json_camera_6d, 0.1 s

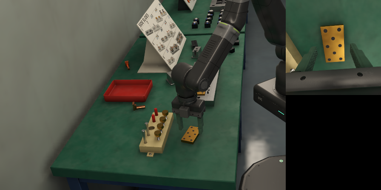R 177 123 1309, 15 85 51, 86 13 -48, 68. Base. Camera 830, -15 -85 -51
{"arm": {"position": [0.177, 0.123, 1.309], "rotation": [0.480, -0.512, 0.713, 0.864, 0.135, -0.485], "gripper": 0.068}, "base": [0.000, 0.000, 0.000]}

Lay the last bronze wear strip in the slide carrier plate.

{"arm": {"position": [0.177, 0.126, 1.311], "rotation": [0.480, -0.512, 0.712, 0.864, 0.135, -0.485], "gripper": 0.068}, "base": [0.000, 0.000, 0.000]}
